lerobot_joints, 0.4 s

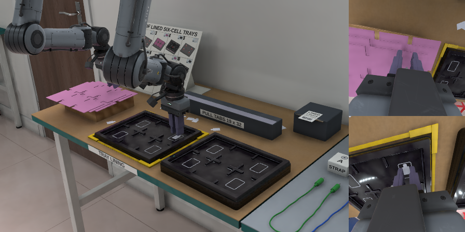R joints -23 -1 -31 93 37 -70 -5, 229 -89 29, 0 0 -100, -4 -100 0, 16. L joints -31 -10 17 114 -12 -69 -8, 268 299 100, 20 0 -98, 0 -100 0, 24. Torso joints 652. Base. Camera -727 -1087 732, 62 66 -42, 70 -71 -7
{"right_j1.pos": -22.6, "right_j2.pos": -1.0, "right_j3.pos": -30.5, "right_j4.pos": 92.9, "right_j5.pos": 37.0, "right_j6.pos": -69.5, "right_j7.pos": -5.0, "right_grip.pos": 17, "left_j1.pos": -31.4, "left_j2.pos": -10.3, "left_j3.pos": 17.0, "left_j4.pos": 113.7, "left_j5.pos": -11.9, "left_j6.pos": -69.2, "left_j7.pos": -8.3, "left_grip.pos": 26, "t1.pos": 652.2, "forward.pos": 0.0, "left.pos": 0.0, "turn_left.pos": 0.0}

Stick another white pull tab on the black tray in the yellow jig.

{"right_j1.pos": -20.0, "right_j2.pos": -3.4, "right_j3.pos": -25.8, "right_j4.pos": 93.5, "right_j5.pos": 40.8, "right_j6.pos": -69.5, "right_j7.pos": -0.5, "right_grip.pos": 29, "left_j1.pos": -31.4, "left_j2.pos": -10.2, "left_j3.pos": 16.9, "left_j4.pos": 113.6, "left_j5.pos": -11.8, "left_j6.pos": -69.2, "left_j7.pos": -8.3, "left_grip.pos": 26, "t1.pos": 652.4, "forward.pos": 0.0, "left.pos": 0.0, "turn_left.pos": 0.0}
